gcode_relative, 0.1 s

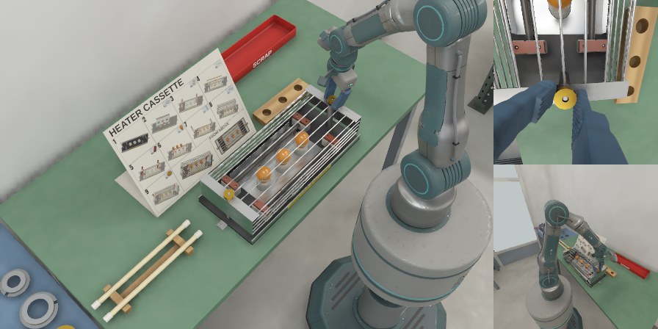R 429 -110 130, 12 -3 -99, 95 -30 13, 28. Base. Camera -171 858 1347, 41 -41 -82, -72 -69 -2

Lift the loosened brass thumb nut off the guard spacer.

G91 G1 X-0.4 Y2.3 Z0.1 A0.0 B0.0 C11.8 S19.3
